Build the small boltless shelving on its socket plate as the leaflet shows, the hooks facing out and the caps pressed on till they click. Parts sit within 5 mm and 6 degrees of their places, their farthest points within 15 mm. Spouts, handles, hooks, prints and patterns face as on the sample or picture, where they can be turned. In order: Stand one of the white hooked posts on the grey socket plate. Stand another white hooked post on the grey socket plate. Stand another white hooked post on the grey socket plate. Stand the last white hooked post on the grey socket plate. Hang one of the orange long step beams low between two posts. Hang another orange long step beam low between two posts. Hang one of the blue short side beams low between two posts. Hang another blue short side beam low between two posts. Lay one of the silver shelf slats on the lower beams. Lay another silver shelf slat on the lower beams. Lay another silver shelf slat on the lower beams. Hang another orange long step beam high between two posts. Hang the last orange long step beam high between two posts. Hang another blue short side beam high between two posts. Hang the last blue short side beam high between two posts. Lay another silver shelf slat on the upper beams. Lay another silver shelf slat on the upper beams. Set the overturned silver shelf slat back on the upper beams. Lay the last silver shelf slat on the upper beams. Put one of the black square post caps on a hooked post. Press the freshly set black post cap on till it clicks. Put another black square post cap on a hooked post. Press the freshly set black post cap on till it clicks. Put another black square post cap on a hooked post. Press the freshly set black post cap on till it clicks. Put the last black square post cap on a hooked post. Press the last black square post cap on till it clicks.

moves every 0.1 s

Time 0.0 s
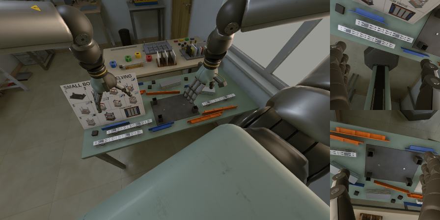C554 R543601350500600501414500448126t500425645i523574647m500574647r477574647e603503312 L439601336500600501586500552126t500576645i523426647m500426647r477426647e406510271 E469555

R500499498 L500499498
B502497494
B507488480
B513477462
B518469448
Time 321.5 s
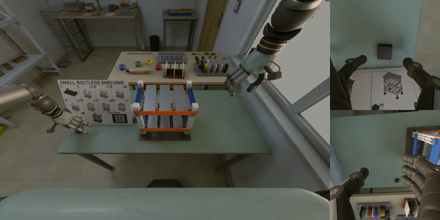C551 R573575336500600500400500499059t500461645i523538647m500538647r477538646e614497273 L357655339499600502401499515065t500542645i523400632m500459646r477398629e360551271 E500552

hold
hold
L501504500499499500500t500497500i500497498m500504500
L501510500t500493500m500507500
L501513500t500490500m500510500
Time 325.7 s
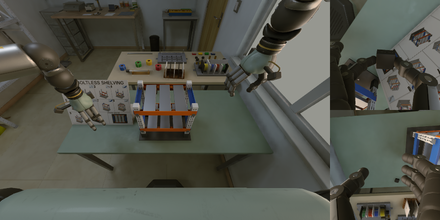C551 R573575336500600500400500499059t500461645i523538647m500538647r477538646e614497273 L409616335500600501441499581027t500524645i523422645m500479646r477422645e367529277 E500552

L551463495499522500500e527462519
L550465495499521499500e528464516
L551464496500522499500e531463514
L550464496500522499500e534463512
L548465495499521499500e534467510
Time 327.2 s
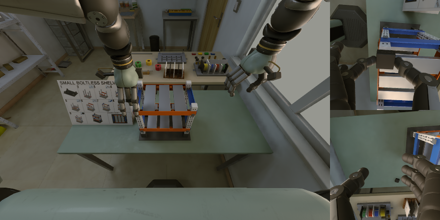C551 R573575336499600500400499499059t500461645i523538647m500538647r477538646e613497273 L467583331500600499501501600027t500524645i523422645m500479646r477422645e405494291 E500552

L498507499
hold
hold
hold
hold
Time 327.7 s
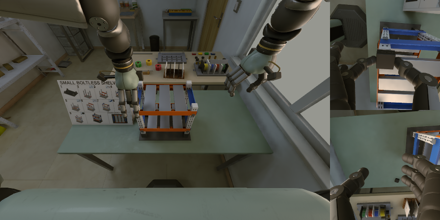C551 R573575336499600500400499499059t500461645i523538647m500538647r477538646e614497273 L467585331501600499501501600027t500524645i523422645m500479646r477422645e405495292 E500552

L499500499
L498500499
hold
hold
L499500498
hold
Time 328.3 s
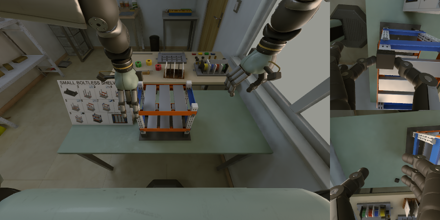C551 R573575336499600500400499499059t500461645i523538647m500538647r477538646e614497273 L467586331501600499501501600027t500524645i523422645m500479646r477422645e404495292 E500552

hold
L500500498
L500502497
L500503497501501500500
L499504498
L499505498
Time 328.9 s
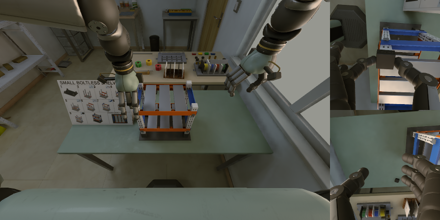C551 R573575336499600500400499499059t500461645i523538647m500538647r477538646e614497273 L467587331501600500502500600027t500524645i523422645m500479646r477422645e404496292 E500552

L499505499
L499505499
L500505499
L500504498
hold
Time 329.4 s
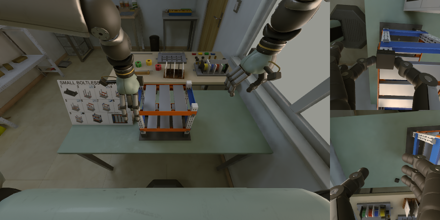C551 R573575336499600500400499499059t500461645i523538647m500538647r477538646e614497273 L467590331500600500502500600027t500524645i523422645m500479646r477422645e404497294 E500552

L499500499
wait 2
Lt500495499m500508498
Lt500501500m500501500
Lm500499500
Lt500501500
Lt500501500m500499500
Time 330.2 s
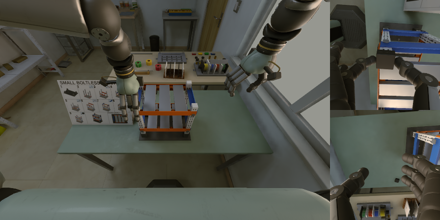C551 R573575336499600500400499499059t500461645i523538647m500538647r477538646e614497273 L467590331500600500502500600031t500526645i523422645m500477646r477422645e404497294 E500552

Lt500501500
Lt500505500i500498499m500495500r500498499
Lt500506500i500487493m500494500r500488494
Lt500504500i500486492m500495500r500486492
Li500484490r500486492
Li500487491r500487491
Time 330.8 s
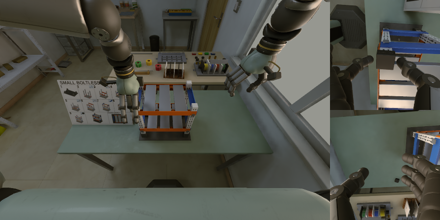C551 R573575336499600500400499499059t500461645i523538647m500538647r477538646e614497273 L467590331500600500502500600041t500530645i523407637m500471647r477408637e404497294 E500552

Li500490492r500489492
L500497499i500493494r500492493
L500494499r500495496
L499490496i500497498
L499487492
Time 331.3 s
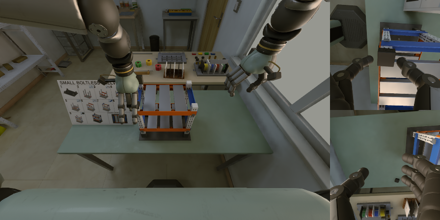C551 R573575336499600500400499499059t500461645i523538647m500538647r477538646e614497273 L467587330500600500502500600042t500531645i523397629m500471647r477397629e403497293 E500552

L499489487501500500500
L499495483
L499500484501500500500e497498495
L499504490
L500508495
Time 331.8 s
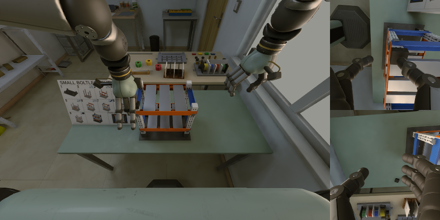C551 R573575336499600500400499499059t500461645i523538647m500538647r477538646e614497273 L467586324500600502502498600041t500530645i523397629m500471647r477397629e401495290 E500552

L500512498
L500514498
L499516498
R500500500 L499516498t500501502
L499516497
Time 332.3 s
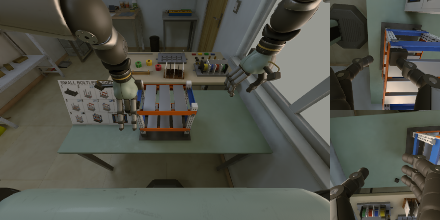C551 R573575337499600500400499499059t500461645i523538647m500538647r477538646e614497274 L467588325501600506501494600040t500529643i523397629m500471647r477397629e401496291 E500552

L499516497t500502503
Lt500502504
hold
Lt500503504
Lt500504504
R499499500 L499510497495500500500t500509504m500496500
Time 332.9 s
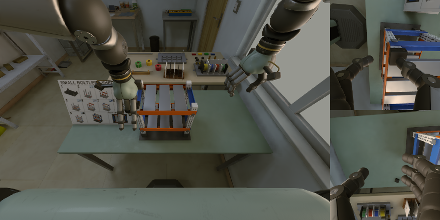C551 R573575337499600500400499499059t500461645i523538647m500538647r477538646e614497275 L467587325500600507501493600040t500529644i523397629m500471647r477397629e400496291 E500552

R499498499 L499498498498500500500t500514504m500492500
R499498498 L499488500499500500500t500519502m500489500
L499481500499500500500
L500479498t500505498e503490492
L500480497t500499498e503490492
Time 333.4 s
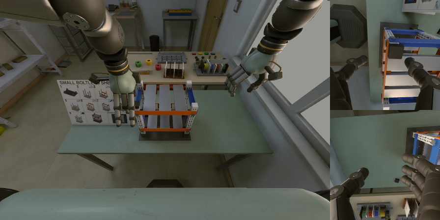C551 R573574335499600500400499499059t500461645i523538647m500538647r477538646e614497273 L467580324500600507501493600067t500545646i523397629m500461647r477397629e400493286 E500552

L500483498t500496498e502493494
L499487500
L499491500
hold
L500498499
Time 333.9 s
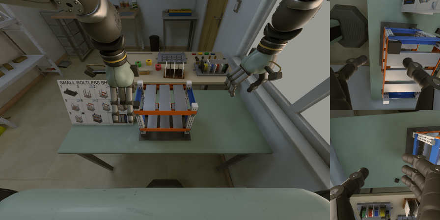C551 R573575336499600500400499499059t500461645i523538647m500538647r477538646e614497273 L467575324500600506501494600064t500542645i523397629m500460647r477397629e401490284 E500552

hold
hold
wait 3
R498499499
hold
hold
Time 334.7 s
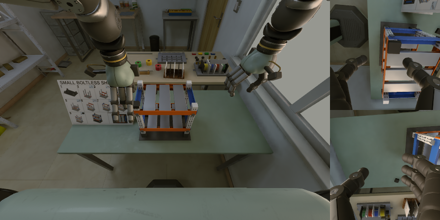C551 R573575336499600500400499499059t500461645i523538647m500538647r477538646e614497273 L467574324500600506501494600064t500542645i523397629m500460647r477397629e401490284 E500552

hold
B502501500
B510505500
B521511500
B533516500
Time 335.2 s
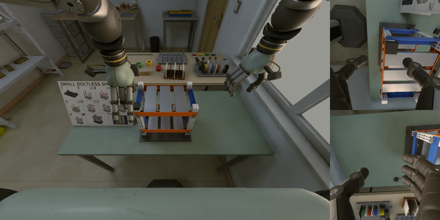C551 R573574336499600501400499499059t500461645i523538647m500538647r477538646e612497275 L466574325500600507501493600064t500542645i523397629m500460647r477397629e400490286 E500552

B542521500
B548524500
B551526500
B551526500
B549525500
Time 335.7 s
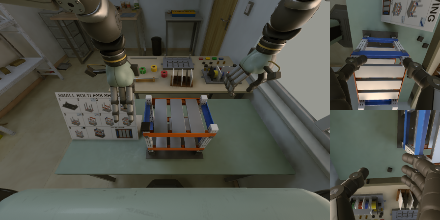C551 R573575336500600500400500499059t500461645i523538647m500538647r477538646e614497272 L467575324500600506501494600064t500542645i523397629m500460647r477397629e401490283 E500552

B546523500
R500499497 B540519500
B531515500
B520510500
B509505500
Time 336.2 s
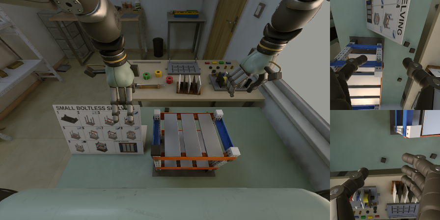C552 R573575335500600500400500499059t500461645i523538647m500538647r477538646e615497271 L467575324500600506501494600064t500542645i523397629m500460647r477397629e402490282 E500552

hold
hold
hold
hold
hold
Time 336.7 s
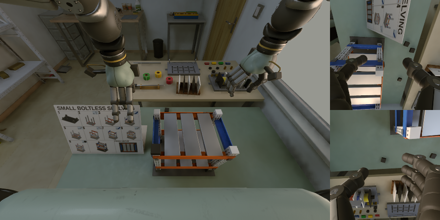C551 R573575336499600500400499499059t500461645i523538647m500538647r477538646e613497274 L467574325500600507501493600064t500542645i523397629m500460647r477397629e401490284 E500552

hold
hold
hold
hold
L503503503500503501500
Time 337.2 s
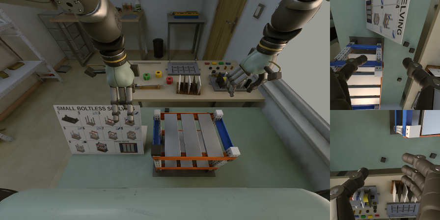C551 R573575335499600500400499499059t500461645i523538647m500538647r477538646e614497273 L467574324500600507501493600064t500542645i523397629m500460647r477397629e401490284 E500552

L508507510501507502500
L516513518502514505500
L523519526502520507500
L530525533503525509500
L534528538504529510500
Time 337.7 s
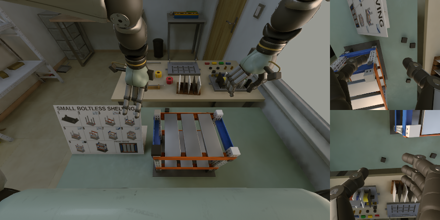C551 R573575336500600500400500499059t500461645i523538647m500538647r477538646e614497273 L477583336492599510532493595064t500542645i523397629m500460647r477397629e419490294 E500552

L534529539504531510500e562508521
L532530537504530509500e558512517
L527533534505529508500e549517515
L522538531506528507500
L516543527507527506500
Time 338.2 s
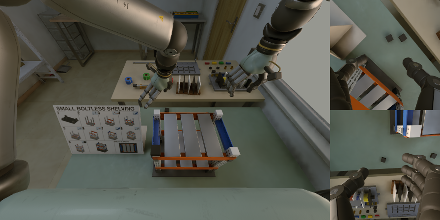C551 R573575335499600500400499499059t500461645i523538647m500538647r477538646e613497273 L493601357484596524578497563064t500542645i523397629m500460647r477397629e448498303 E500552

L512548524507526505500e516533521
L509552521506526504500e505540525
L507552520505525502500e497543525
L506554519504524500500e490549525
L505555518502523499500e482555524
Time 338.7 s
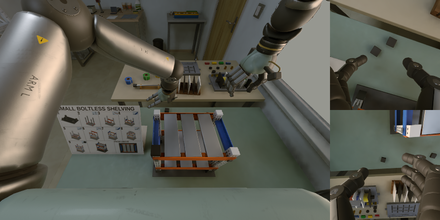C551 R573575335499600500400499499059t500461645i523538647m500538647r477538646e613497273 L499629370493592539598499520064t500542645i523397629m500460647r477397629e451519315 E500552

L504552516501522499500e478559521
L503546515501520500500e480556515
L501537511501515500500e485546509
L500529507501509499500e491535505
L499520503501504499500e495522502
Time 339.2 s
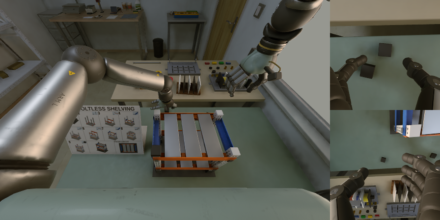C551 R573575335499600500400499499059t500461645i523538647m500538647r477538646e614497272 L502652377505592540599500488064t500542645i523397629m500460647r477397629e443544322 E500552

L499514499e499516501
L499506499e500511501
L499503499e497509500
Le498505500
hold
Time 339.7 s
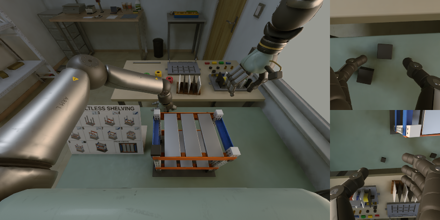C551 R573574335499600500400499499059t500461645i523538647m500538647r477538646e613497272 L502656377506591540599499487064t500542645i523397629m500460647r477397629e441549323 E500552

hold
hold
hold
L499503501t500498500m500502500
L499507503501500500500t500495500m500505500
L500511505t500491500m500509500
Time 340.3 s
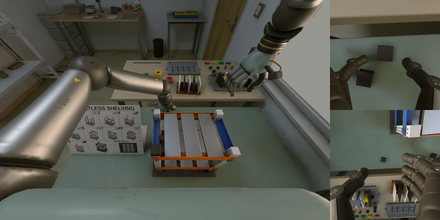C551 R573574335499600500400499499059t500461645i523538647m500538647r477538646e613497272 L502658379506591541599500487059t500540645i523397629m500463647r477397629e442550323 E500552

L500513506t500489500m500511500
L501512504t500488500m500512500
L500509503t500488500m500512500
L499505501t500488500m500511500
L499502500t500497499m500505499
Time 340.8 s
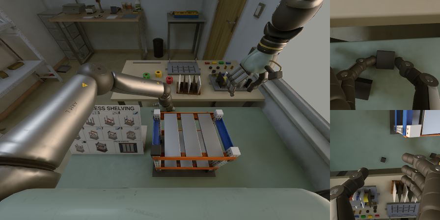C551 R573574335499600500400499499059t500461645i523538647m500538647r477538646e613497272 L503664381506591541599499487030t500525645i523397629m500478647r477397629e444555322 E500552

Lt500499500m500501500e499507500
Lt500496499i500501501m500507498r500501501
Lt500492498i500504503m500513496r500504503
Lt500489497i500507506m500517494r500507506
Li500507505r500507505
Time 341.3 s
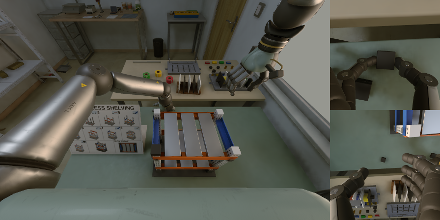C551 R573573335499600500400499499059t500461645i523538647m500538647r477538646e613496272 L503663381506591541599499487028t500525645i523402633m500479646r477402633e444555322 E500552

L499499499t500489497i500506505r500506505
L499496499i500506505r500506505
L499491499i500507504r500507504e497499500
L499482500i500506504r500506504
L499476499t500492498i500505503m500511497r500505503
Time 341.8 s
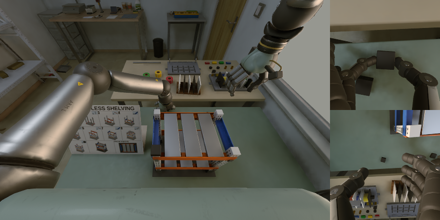C551 R573574335499600500400499499059t500461645i523538647m500538647r477538646e613497272 L503659381506591541599499487027t500524645i523411640m500479646r477411640e442554322 E500552

L499477499t500495499i500506503m500506499r500506503
L500482499i500504502r500504502
L500490499m500507498
L499496499i500501500r500501500
hold
hold
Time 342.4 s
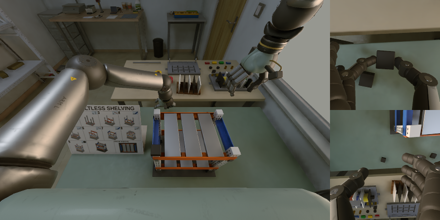C551 R573574335499600500400499499059t500461645i523538647m500538647r477538646e613497272 L503652381506591541599499487028t500524645i523417642m500478647r477417642e441549323 E500552

hold
L501493496500503499500
L504486491500505499500
L509475483500509500500
L514466476500514500500
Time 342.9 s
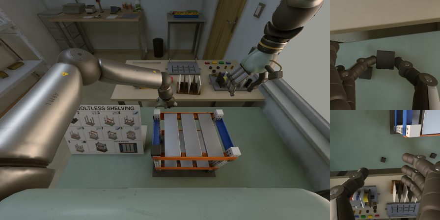C551 R573574335499600500400499499059t500461645i523538647m500538647r477538646e613497272 L506645376510591540597499477028t500524645i523417642m500478647r477417642e438545322 E500552

L518456470500517500500
L520451466500519500500t500494498m500510497
L521449465500520500500t500493498i500502501m500511496r500502501
L520450465499520500500t500492498i500503502m500513496r500503502
L520450464499519500500t500491497i500504502m500514495r500504502
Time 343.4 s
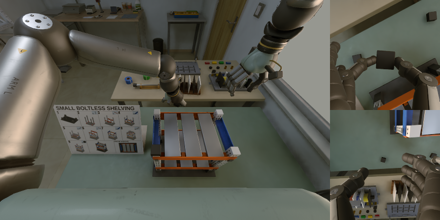C551 R573574335499600500400499499059t500461645i523538647m500538647r477538646e613497273 L517619358524591534583499444028t500524645i523419643m500479646r477419643e433527319 E500552

L520450464500518500500t500490497m500516495
L520450462500517500500t500489496i500503501m500516494r500503501
L520451462499517500500i500502501
L520453462499517500500
L521454460500517500500t500490497
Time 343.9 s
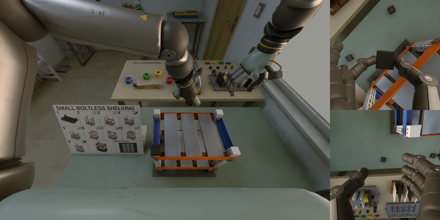C551 R573574335499600500400499499059t500461645i523538647m500538647r477538646e613497273 L529593337533591525560500420027t500524644i523422645m500479646r477422645e433511312 E500552

L522461457500517500500
L522471454499518500500
L524481449499518499500e513487494
L525491445500518499500t500491498m500515495
L526496442500519500500t500494499m500510497r500501501
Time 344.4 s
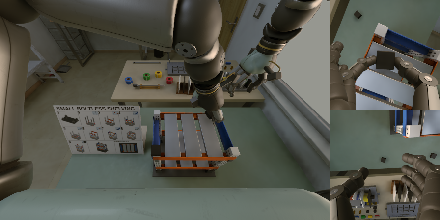C551 R573575335499600500400499499059t500461645i523538647m500538647r477538646e613497273 L542583309539591513530500405027t500524645i523422645m500479646r477422645e439502307 E500552

L526498443500519500500t500495499i500499499m500508498r500499500
L525498445499518499500t500495499i500497499m500507498r500497499
L523499449499516499500i500496498r500496498
L517500461500512500500i500496498m500508497r500496498
L511502473500508500500i500497499m500508498r500497498
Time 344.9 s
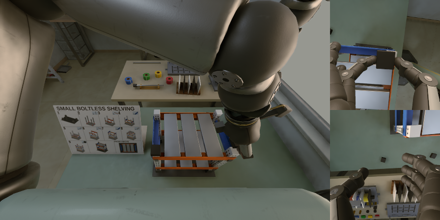C551 R573575336499600500400499499059t500461645i523538647m500538647r477538646e613497273 L554583284541591501502500400028t500525645i523418643m500479646r477419643e454501305 E500552

L504506486500504500500r500497499
L500509495499502499500i500498499m500507498
L499507499
hold
L499500499
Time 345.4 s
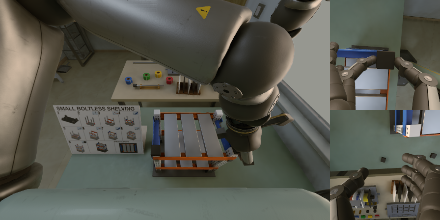C551 R572575336499600500400499499059t500461645i523538647m500538647r477538646e613497273 L555586282541591499499499400028t500524645i523416642m500479647r477416642e456502305 E500552

hold
hold
L499499499501500500500
hold
hold
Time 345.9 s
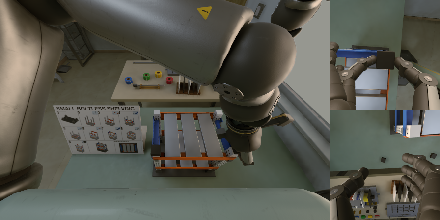C551 R573575336499600500400499499059t500461645i523538647m500538647r477538646e613497273 L555586282541591500499500400028t500524645i523416642m500479647r477416642e456502305 E500552

L498501498500500501500
L497502498501499502500
L498503499
L499504498
L499505498
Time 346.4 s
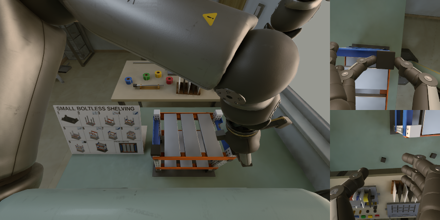C551 R573575336499600500400499499059t500461645i523538647m500538647r477538646e613497273 L555588281540592501500501400028t500524645i523416642m500479647r477416642e458502305 E500552

L499505499
L499505499
L499505499
L499504499
hold
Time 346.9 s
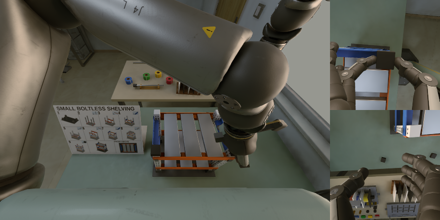C551 R573575336499600500400499499059t500461645i523538647m500538647r477538646e613497273 L555591281540592501500501400028t500524645i523416642m500479647r477416642e459504306 E500552

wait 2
Lt500498499m500504499
Lt500499500m500501500
Lt500501500m500499500
Lt500501500
Lt500501500m500499500
Lt500502500m500499500
Lt500505500i500499499m500495500r500499499
Lt500506500i500490494m500494500r500490494
Lt500503500i500486491r500487491
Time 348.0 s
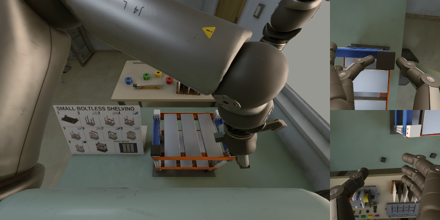C551 R573575336499600500400499499059t500461645i523538647m500538647r477538646e613497273 L555591281540592501500501400040t500530645i523411639m500473647r477411640e458504306 E500552

Li500486490r500487491
Li500490493m500499500r500491493
Li500494495r500493494
hold
hold
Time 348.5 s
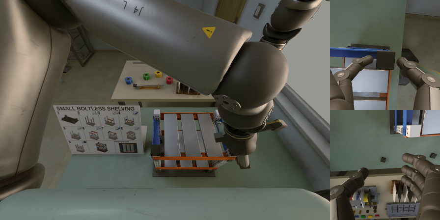C551 R573575336499600500400499499059t500461645i523538647m500538647r477538646e613497273 L555591281540592501500501400042t500531645i523399630m500471647r477399630e458504306 E500552

L499497499i500499499
L499494499r500499499
L499490500500500503500
L500488503500500507500
L501489505500501511500
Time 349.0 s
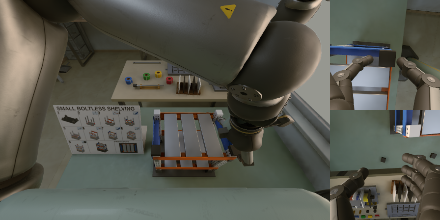C551 R573575336499600500400499499059t500461645i523538647m500538647r477538646e613497273 L555587283533594501500501400042t500531645i523398629m500471647r477398629e460501303 E500552

L501492506500501513500
L501495507500500513500
L501497506500500511500
L500498504500500507500
hold
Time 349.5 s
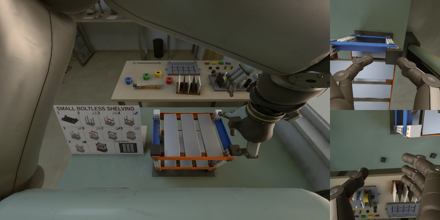C551 R572575336499600500400499499059t500461645i523538647m500538647r477538646e613497273 L555585286515599500500500400042t500531645i523398629m500471647r477398629e470497296 E500552

L498499499
hold
hold
hold
L500500502
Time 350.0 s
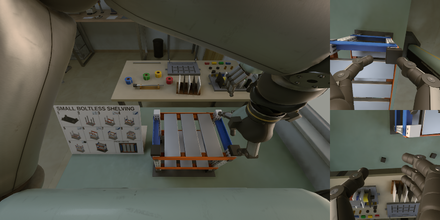C551 R572575336499600500400499499059t500461645i523538647m500538647r477538646e613497273 L555585286515599500500500400042t500531645i523398629m500471647r477398629e471497295 E500552

L500501506
L499504506
L499507503
L499510501
L499513499
